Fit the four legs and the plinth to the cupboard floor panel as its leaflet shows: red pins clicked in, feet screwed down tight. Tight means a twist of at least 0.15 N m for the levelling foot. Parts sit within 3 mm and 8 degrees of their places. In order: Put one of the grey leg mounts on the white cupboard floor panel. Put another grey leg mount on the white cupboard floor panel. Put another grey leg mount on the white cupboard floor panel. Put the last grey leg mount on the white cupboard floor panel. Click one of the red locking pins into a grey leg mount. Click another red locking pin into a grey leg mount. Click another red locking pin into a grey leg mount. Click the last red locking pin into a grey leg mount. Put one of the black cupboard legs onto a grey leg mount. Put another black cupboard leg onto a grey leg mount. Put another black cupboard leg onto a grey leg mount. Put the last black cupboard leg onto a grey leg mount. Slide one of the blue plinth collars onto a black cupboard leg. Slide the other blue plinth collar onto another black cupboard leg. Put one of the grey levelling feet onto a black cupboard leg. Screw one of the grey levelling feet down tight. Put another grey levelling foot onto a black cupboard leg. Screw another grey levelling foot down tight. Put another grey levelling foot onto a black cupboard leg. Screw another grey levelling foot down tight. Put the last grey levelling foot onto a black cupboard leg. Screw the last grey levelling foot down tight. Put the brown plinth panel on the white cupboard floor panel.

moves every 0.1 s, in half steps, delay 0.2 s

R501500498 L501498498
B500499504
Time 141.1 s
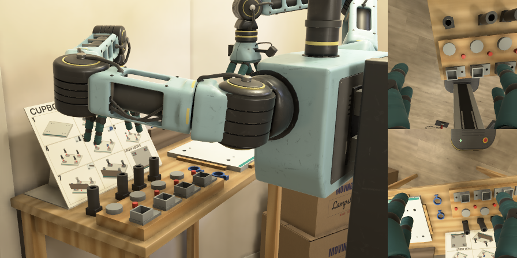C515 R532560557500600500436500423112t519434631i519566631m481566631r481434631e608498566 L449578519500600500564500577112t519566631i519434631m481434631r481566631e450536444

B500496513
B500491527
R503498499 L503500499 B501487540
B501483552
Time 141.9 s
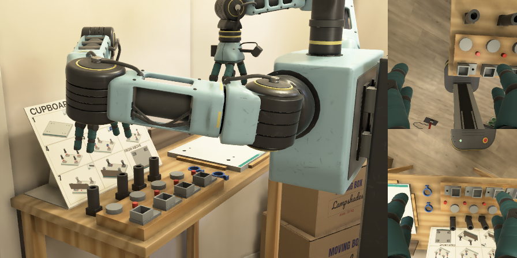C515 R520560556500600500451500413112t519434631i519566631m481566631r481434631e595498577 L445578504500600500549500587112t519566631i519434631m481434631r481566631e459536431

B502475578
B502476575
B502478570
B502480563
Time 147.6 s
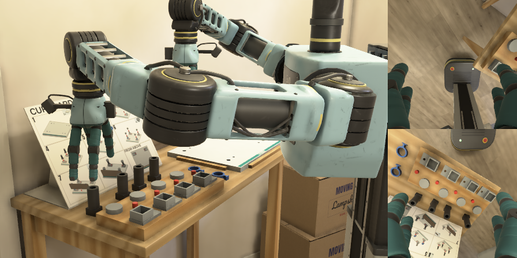C515 R492561544500600499496499400112t519435631i519565631m481565631r481435631e532529606 L448578465500600500507500600112t519566631i519434631m481434631r481566631e493536405

R461552435500408500500t500511500i500489500m500489500r500511500
R461552435499406502500t500511500i500489500m500489500r500511500
R461552435499406502500t500511500i500489500m500489500r500511500
R461552435499406502500t500511500i500489500m500489500r500511500
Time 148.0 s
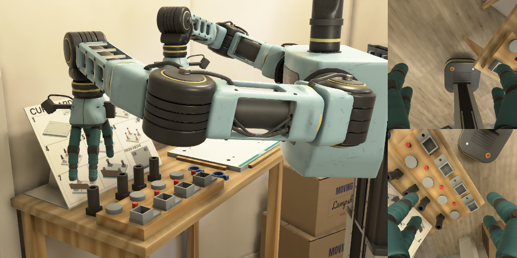C515 R486569535501600500544499410086t519450631i519552632m481551632r481448632e522530600 L448578465500600500507500600112t519566631i519434631m481434631r481566631e493536405

R463554436499404502500t500509500i500489500m500489500r500511500
R462556438497404501500t500504500i500496500m500496500r500504500
R463560441497404501500t500503500i500496500m500496500r500504500
R466564444497406501500t500503499i500497499m500497499r500503499
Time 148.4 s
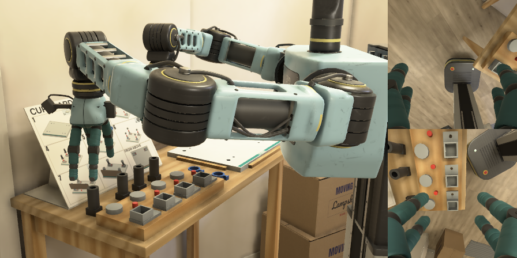C515 R478578523501600501586499449060t519463631i519539632m481539632r481461632e512534590 L448578465500600500507500600112t519566631i519434631m481434631r481566631e493536405

R469568447499406504500t500507499i500490499m500490499r500510499
R471572452499406504500t500502499i500496499m500496499r500504499e472528455
R475576458499406504500t500498500i500501500m500501500r500500501
R479580466499406502500i500503500m500503500r500497500
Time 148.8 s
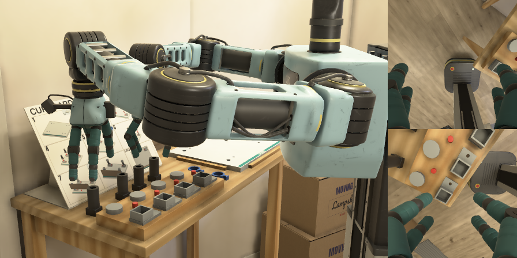C515 R472590513502600501600498505050t519467631i519534631m481534631r481466631e505539581 L448578465500600500507500600112t519566631i519434631m481434631r481566631e493536405

R484584475497406501500
R490584481497410501500
R495576490497428501500
R500562496499452504500
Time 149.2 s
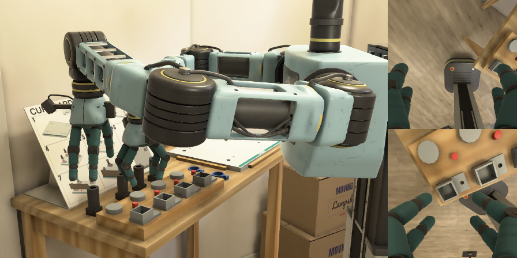C515 R467604507501600501581498559051t519466631i519534631m481533631r481467631e501545574 L448578465500600500507500600112t519566631i519434631m481434631r481566631e493536405

R500538500499476504500
R504518500499490502500
R502504501
hold
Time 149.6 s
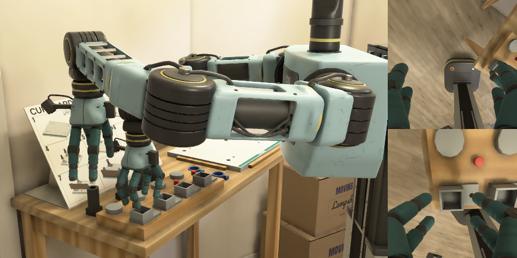C515 R466615505501600500556499583052t519466631i519534631m481534631r481466631e501550573 L448578465500600500507500600112t519566631i519434631m481434631r481566631e493536405

hold
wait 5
R502508501
R502518501
R502530501499500502500
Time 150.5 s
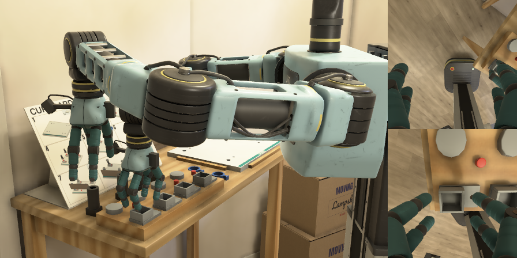C515 R466616505500600500555500583052t519466631i519534631m481534631r481466631e501550573 L448578465500600500507500600112t519566631i519434631m481434631r481566631e493536405

R502534501
R502532501
R502524501
R504514501
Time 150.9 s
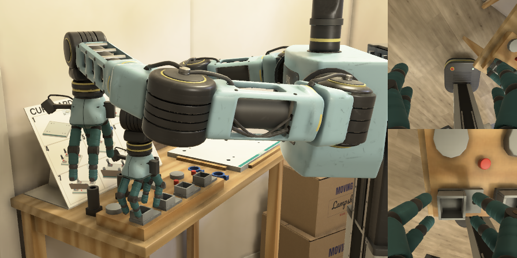C515 R466621505500600500555500583052t519466631i519534631m481534631r481466631e501552572 L448578465500600500507500600112t519566631i519434631m481434631r481566631e493536405

hold
hold
hold
Rt500505500i500495500m500495500r500505500
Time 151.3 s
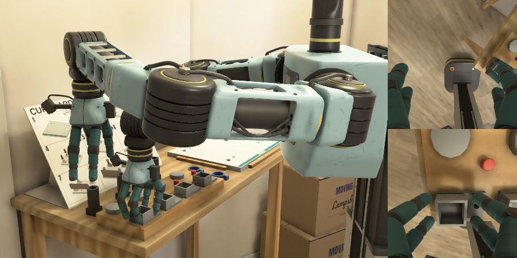C515 R466624505500600500555500583052t519466631i519534631m481534631r481466631e501554572 L448578465500600500507500600112t519566631i519434631m481434631r481566631e493536405

hold
hold
Rt500505500i500495500m500495500r500505500
Rt500505500i500495500m500495500r500505500
Rr500505500
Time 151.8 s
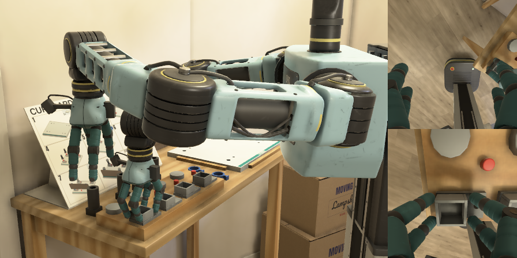C515 R466624505500600500555500583043t519470631i519530631m481529631r481470631e501554572 L448578465500600500507500600112t519566631i519434631m481434631r481566631e493536405

Rt500500501i500499500m500499500r500501500
Rt500509497i500485496m500486496r500515496
Rt500519493i500471489m500471489r500529489
Rt500526489i500462482m500462482r500538482
R502496501
R502474501t500523491
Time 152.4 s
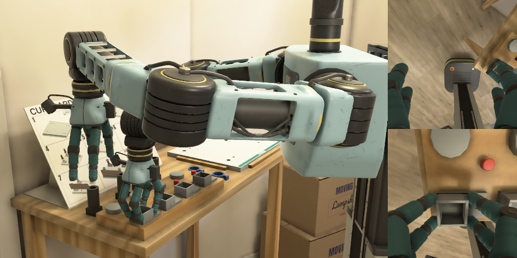C515 R466624505500600500555500583035t519474630i519526631m481526631r481474631e501554572 L448578465500600500507500600112t519566631i519434631m481434631r481566631e493536405

R503446503
R506418517
R510402536
R516404575
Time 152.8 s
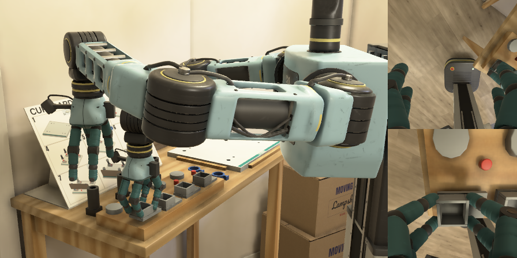C515 R466620506500600500555500583034t519475630i519526631m481525631r481475630e501552573 L448578465500600500507500600112t519566631i519434631m481434631r481566631e493536405

R522416609
R528442638
R532464650
R534484655e598490600
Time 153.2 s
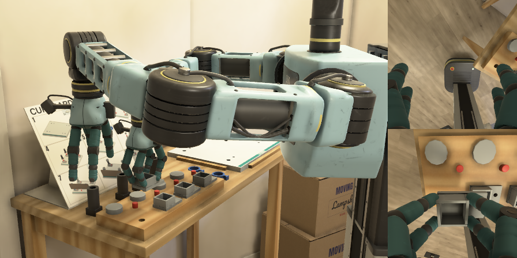C515 R468604516499600500555501583034t519475630i519526631m481525631r481475630e506545584 L448578465500600500507500600112t519566631i519434631m481434631r481566631e493536405

R534494655
R532502654
R534508657
R534512657
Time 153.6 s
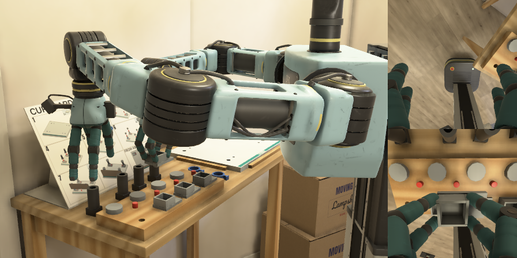C515 R473599543499600499555501583034t519475630i519526631m481525631r481475630e523543602 L448578465500600500507500600112t519566631i519434631m481434631r481566631e493536405

R534514657
R534514655
R534512655
R534512657
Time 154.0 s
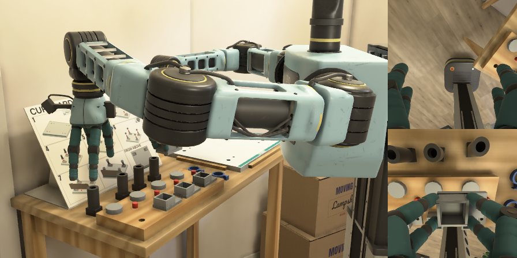C515 R479601570499600499555501583034t519475630i519526631m481525631r481475630e543544613 L448578465500600500507500600112t519566631i519434631m481434631r481566631e493536405

R532512656
R532514656
R532514654
R534514655
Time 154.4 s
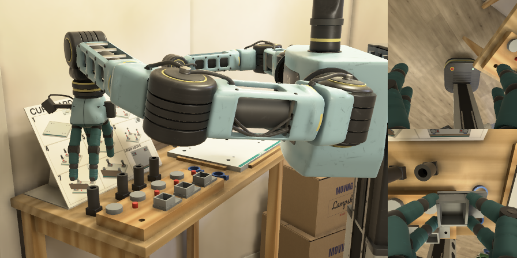C515 R484604598499600499555501583034t519475630i519526631m481525631r481475630e559545616 L448578465500600500507500600112t519566631i519434631m481434631r481566631e493536405

R535516653
R532524645
R530536632
R524550604
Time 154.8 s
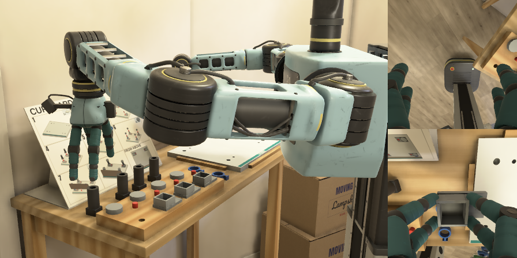C515 R489606625500600499555501583034t519475630i519526631m481525631r481475630e566545616 L448578466500600500507500600112t519566631i519434631m481434631r481566631e493536405

R518562576
R511562543
R507554520
R505534504
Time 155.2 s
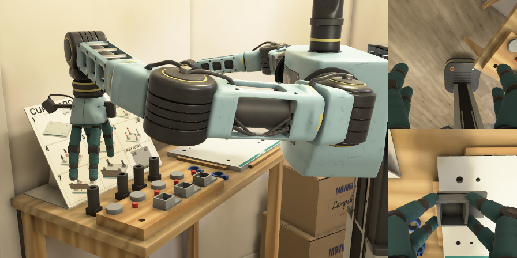C515 R493615645500600499555501583034t519475630i519526631m481525631r481475630e563546616 L448578466500600500507500600112t519566631i519434631m481434631r481566631e493536405

R503516499
hold
hold
R503498499
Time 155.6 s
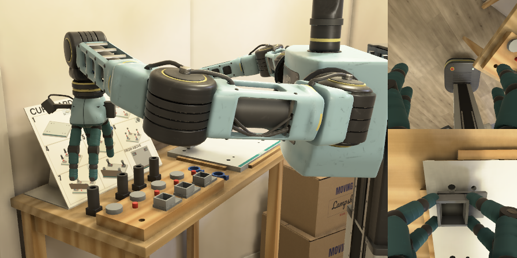C515 R494622648500600500555500583034t519475630i519526631m481525631r481475630e561547616 L448578466500600500507500600112t519566631i519434631m481434631r481566631e493536405

hold
hold
hold
R501496496
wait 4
R498500499
R495500502501498498500
R490500503
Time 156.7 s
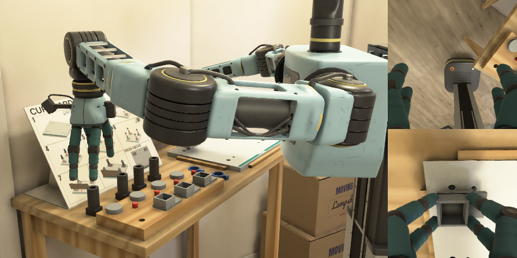C515 R494622648500600500555500583034t519475630i519526631m481525631r481475630e561547616 L448578466500600500507500600112t519566631i519434631m481434631r481566631e493536405

R490500505503498497500
R488500504
R490502505t500522492i500463481m500463481
R490502503
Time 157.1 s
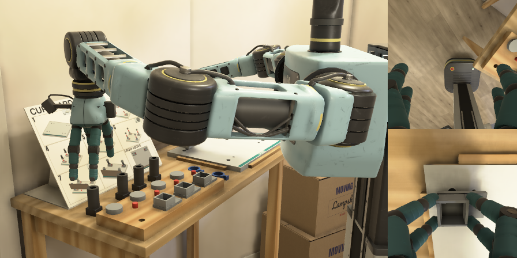C515 R492623648501600500554499584034t519475630i519526631m481525631r481475630e559547616 L448578466500600500507500600112t519566631i519434631m481434631r481566631e493536405

R495504502
R496504500
R498506499
R501508498
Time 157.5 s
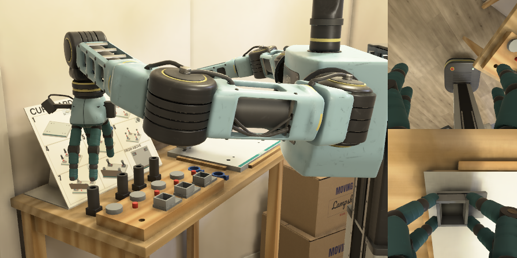C515 R490624649501600501554498584034t519475630i519525630m481525630r481475630e556548615 L448578466500600500507500600112t519566631i519434631m481434631r481566631e493536405

R503510499
R503510499
R503510499
R501512496
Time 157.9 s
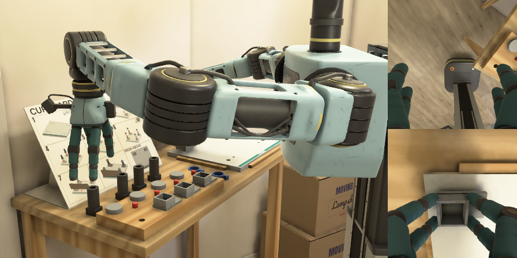C515 R490625650501600501554498584034t519475630i519525630m481525630r481475630e555548615 L448578466500600500507500600112t519566631i519434631m481434631r481566631e493536405

R501510496
hold
hold
hold
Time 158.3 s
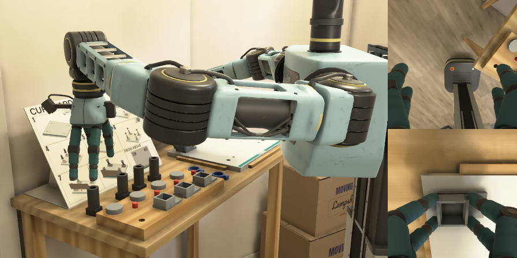C515 R490628650501600501554498584034t519475630i519525630m481525630r481475630e554549615 L448578465500600500507500600112t519566631i519434631m481434631r481566631e493536405

R503500499t500517495i500471488m500471488r500528489
R503498499t500506498i500490497m500490497r500510497
Rt500499500i500501500m500501500r500499500
R501496496t500497500i500503500m500503500r500497500
Rt500495500i500505500m500505500r500495500
R501490496t500493500i500507500m500507500r500493500
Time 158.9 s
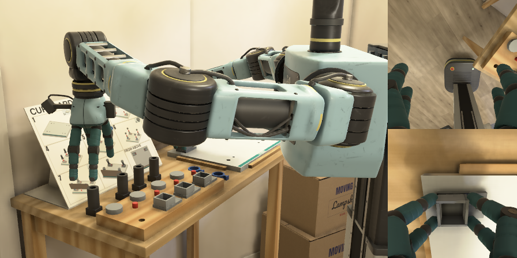C515 R490627650501600501554498584037t519474630i519527631m481527631r481473631e554549615 L448578465500600500507500600112t519566631i519434631m481434631r481566631e493536405

R503468497t500494501
R501444492i500504500
R500424466
R496420432
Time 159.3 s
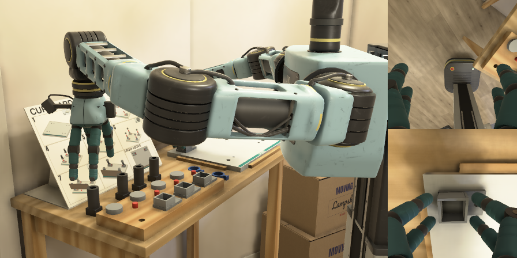C515 R490625650501600501554498584050t519467630i519533631m481533631r481467631e555549615 L448578466500600500507500600112t519566631i519434631m481434631r481566631e493536405

R494430395
R490448365
R489468346
R489480339
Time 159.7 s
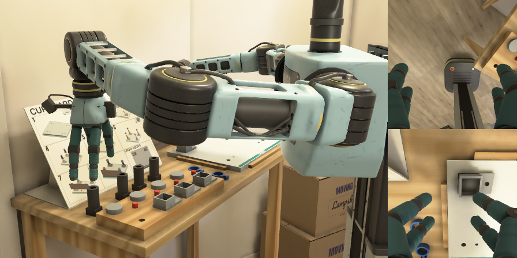C515 R489612637501600502554498584052t519466631i519534631m481534631r481466630e561546616 L448578465500600500507500600112t519566631i519434631m481434631r481566631e493536405

R490486337
R490488337496500500500
R488488337
R489488335
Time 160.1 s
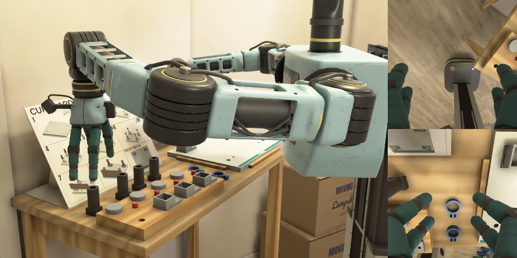C515 R486608610501600503554497584052t519466631i519534631m481534631r481466630e563545616 L448578465500600500507500600112t519566631i519434631m481434631r481566631e493536405

R489488335e425506490
R489488335e411502485
R488488337e402504475
R490488337
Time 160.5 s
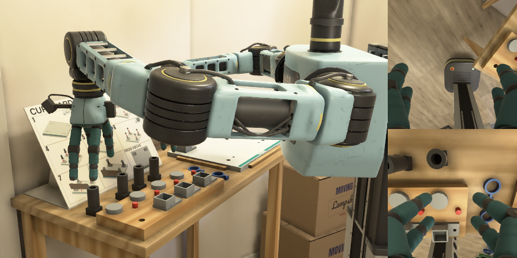C515 R484606581500600502554499584052t519466631i519534631m481534631r481466631e554546615 L448578466500600500507500600112t519566631i519434631m481434631r481566631e493536405

R489488335
R491490336497502501500
R491500342
R493512353e396512421
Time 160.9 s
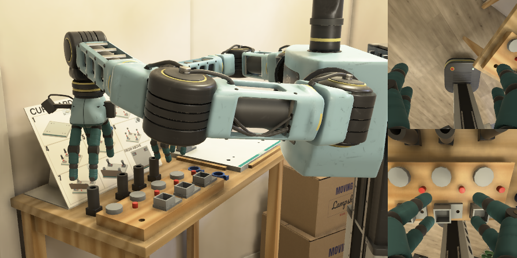C515 R481604553501600502554498584052t519466631i519534631m481534631r481466630e536547610 L448578465500600500507500600112t519566631i519434631m481434631r481566631e493536405

R493532379e418516430
R496548411
R498556445
R501554475
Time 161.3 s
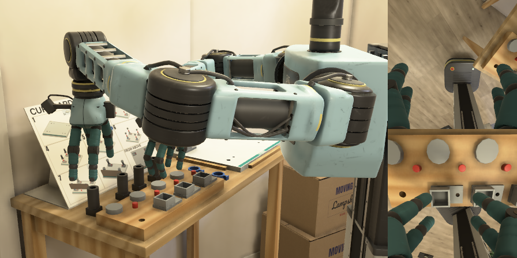C515 R479607529500600501555499583052t519466631i519534631m481534631r481466631e517550597 L448578465500600500507500600112t519566631i519434631m481434631r481566631e493536405

R501536492
R503518499
R503504499
hold
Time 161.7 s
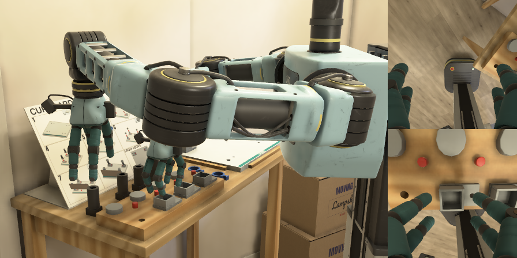C515 R479615524500600501555499583052t519466631i519534631m481534631r481466631e513554592 L448578465500600500507500600112t519566631i519434631m481434631r481566631e493536405

hold
R500508500
R500520500497500501500
R500532500
R502536501
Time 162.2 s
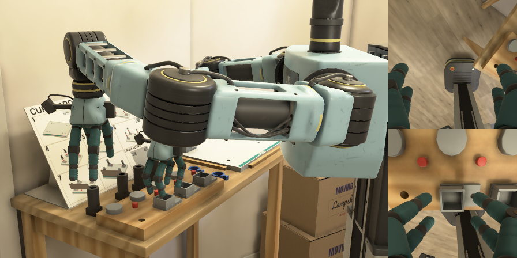C515 R479616524500600500555500583052t519466631i519534631m481534631r481466631e513554592 L448578465500600500507500600112t519566631i519434631m481434631r481566631e493536405

R502532501
R502524501
R503514499
hold
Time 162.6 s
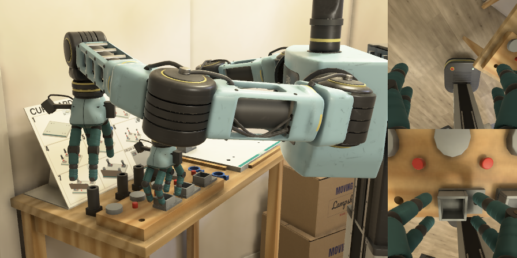C515 R479622524500600499555500583052t519466631i519534631m481534631r481466631e514557592 L448578465500600500507500600112t519566631i519434631m481434631r481566631e493536405

hold
hold
Rt500505500i500495500m500495500r500505500
hold
Rt500505500
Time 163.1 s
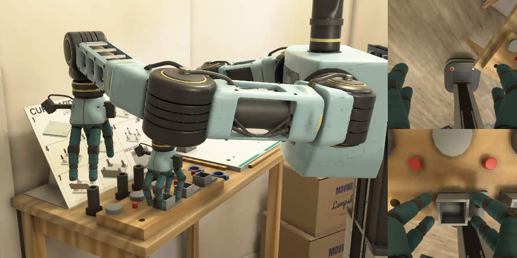C515 R479624524500600499555501583052t519466631i519534631m481534631r481466631e514557592 L448578465500600500507500600112t519566631i519434631m481434631r481566631e493536405

Rt500505500i500495500m500495500r500504500
Rt500505500m500496500r500504500
Rt500505500i500496500m500496500r500504500
Rt500500501i500501500m500496500r500504500
